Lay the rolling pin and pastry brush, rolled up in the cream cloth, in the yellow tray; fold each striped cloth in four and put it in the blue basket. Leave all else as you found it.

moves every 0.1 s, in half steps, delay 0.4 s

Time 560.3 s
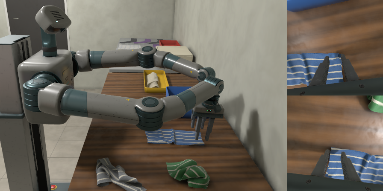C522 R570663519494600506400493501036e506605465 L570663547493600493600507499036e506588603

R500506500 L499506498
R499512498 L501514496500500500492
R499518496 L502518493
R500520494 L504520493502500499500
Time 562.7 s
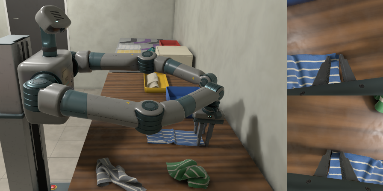C522 R571670518494600506400494501028e506608464 L573670545494600495600506499027e506593596

L494498502
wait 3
R496500501
R496502501 L496500501
R498506501 L496504501
R498508501 L496506501
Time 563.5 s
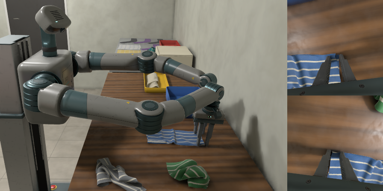C522 R571670518494600506400494501028e506608464 L572670545494600495600506499027e506593597

R498508501 L497508503
R498510501 L497510503
L496508501
R498508501
hold
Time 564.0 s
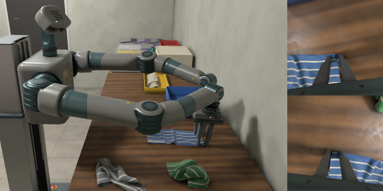C522 R571670518494600506400494501028e505608464 L572670545494600494600506499027e506594597

hold
hold
hold
R498506501501500502497 L496508501501500502497
R496506501 L494506502
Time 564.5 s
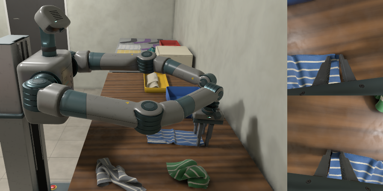C522 R571670518495600506400495501027e505609464 L572670545494600495600506499027e506594596

R494506502499500502497 L494506502500500500497
hold
R494506502499500502497 L494506502500500500497
R494506502501500502500
R494506502501500502497 L494506502501500502497
hold
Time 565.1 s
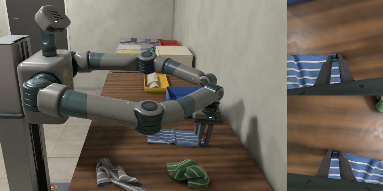C522 R571670518495600506400495501022e506608464 L572670545494600495600506499021e506593597

R494506502501500502497 L496506501498500501497
hold
R494506502501500502497 L496506501498500501497
hold
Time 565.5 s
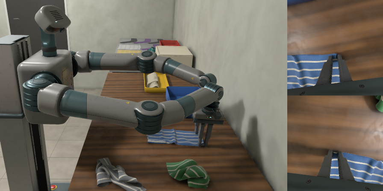C522 R571670518495600506400495501018e506608464 L572670545494600495600506500016e506594596

R494506502501500502497 L496508501500500500497
hold
R496508501501500502497 L497506503500500500497
hold
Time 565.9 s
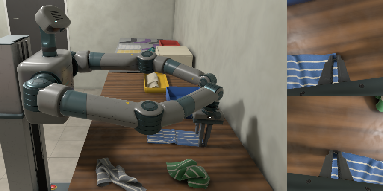C522 R571670518495600506400495501014e505609464 L572670545494600495600506500011e506594597

R496506501 L497508503
hold
hold
R494508500 L494508502502500499507
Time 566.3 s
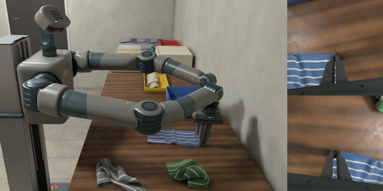C522 R571670518495600506400495501010e505609464 L572670545494600494600506500004e506594597

L492506502
R494506500
hold
R492506500 L492508502
L492506502
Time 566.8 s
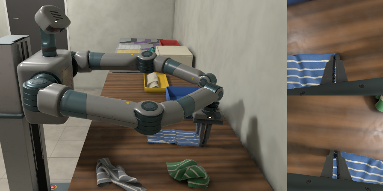C522 R571670518495600506400495501010e505609464 L572670545494600495600506500004e506593597

R494508500 L490506503
R494508500
hold
hold
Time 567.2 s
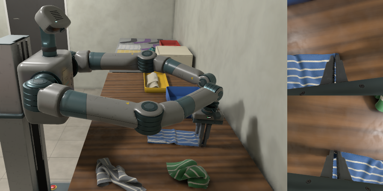C522 R571670518495600506400495501010e505609463 L572670545494600495600506500004e506593598

hold
hold
hold
R496508499499500502496 L497506503500500500492
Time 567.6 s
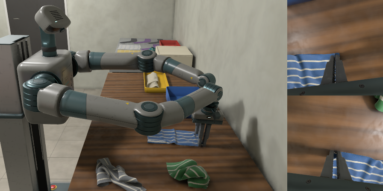C522 R570670518495600506400495501010e505609463 L571670545494600495600506500003e506593598

hold
R498508499498500501497
hold
hold
hold
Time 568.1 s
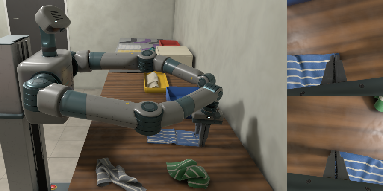C522 R570670518494600506400494501003e505609464 L571670545494600494600506500002e506593599

R496502499 L497500503
R494496500 L495494504
R494486500 L493484504
R492476500 L490476503
R492470500 L490474503
R492472500 L490478501
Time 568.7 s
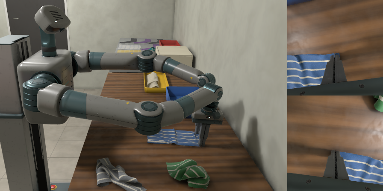C522 R570670518494600506400494501002e505609463 L571670545494600494600506500002e506593599

L494484502
hold
R498496501
hold
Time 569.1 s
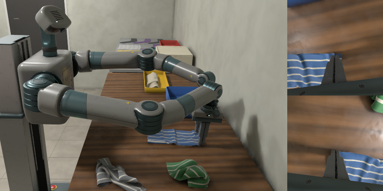C522 R569667518494600506400494501002e505607463 L570667545494600495600506500002e506590600

hold
R498494501 L499498502500500500540
R500492500
R501490502 L502500501
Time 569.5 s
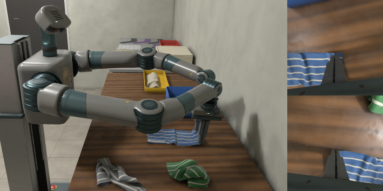C522 R569666518494600506400494501002e505606462 L570666545494600495600506500002e506589600

R501490502 L504500501501502502500
R501490502 L506502500
R500490500 L506504500499502504500
L504506501
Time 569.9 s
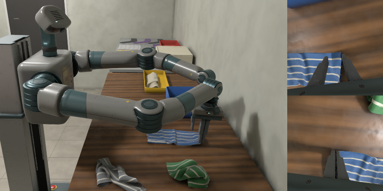C522 R569665518494600506400494501002e505606463 L570665545494600495600506500042e506590600

R498494501 L502506501
hold
hold
L497498503
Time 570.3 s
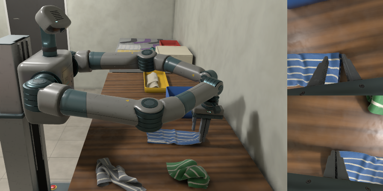C522 R570664518494600506400494501002e505605463 L572666545492600495600508499042e506592595

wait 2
L497500503500500500495
L499502502
L500506500499498498500
L500508500
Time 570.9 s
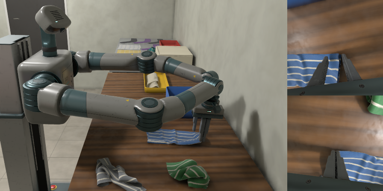C522 R570664518494600506400494501002e505605463 L572667545491599495600508499042e506593594

L500508500501498496500
L500508500499500496500
L500508500499500496500
L500506500499500496500
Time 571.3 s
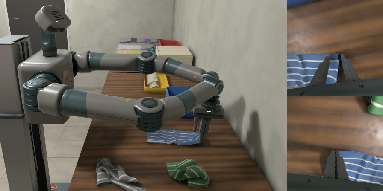C522 R570664518494600506400494501002e505605463 L573668545492600494600508499037e506593594

hold
hold
hold
hold
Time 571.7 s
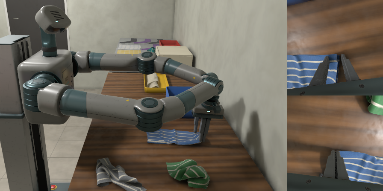C522 R570664518494600506400494501002e505605463 L574670544494600494600506499037e506594594

L496502501
L496504501
L496508501
L497508503
L497510503
L497508503
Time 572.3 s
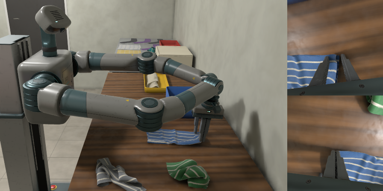C522 R570664518494600506400494501002e505605463 L574670544495600494600505499037e506594595

hold
hold
hold
L494506502500500500497
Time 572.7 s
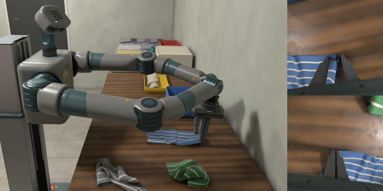C522 R570663518494600506400494501002e505605463 L574670544495600494600505499036e506594595

L494506502501500502500
hold
L492506502499500504497
hold
L490506503499500504497
hold
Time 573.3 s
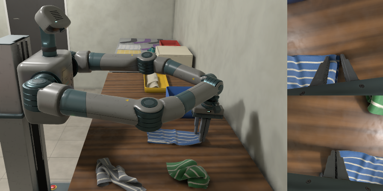C522 R570664518494600506400494501002e506605463 L574670544495600495600505499034e506594594

L488506501499500504497
hold
L488506501499500504497
L486508502
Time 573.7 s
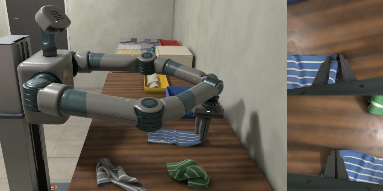C522 R570664518494600506400494501002e506605463 L574670544494600494600506499029e506595593

L486508502500500506497
hold
L486508502500500506497
hold
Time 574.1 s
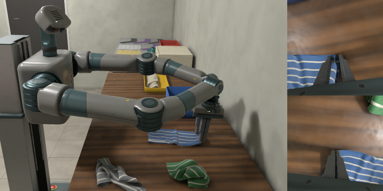C522 R570664518494600506400494501002e506605463 L574670544493600494600507499024e506595593

L485506500500500506497
L484508501
L485508500500500506497
hold
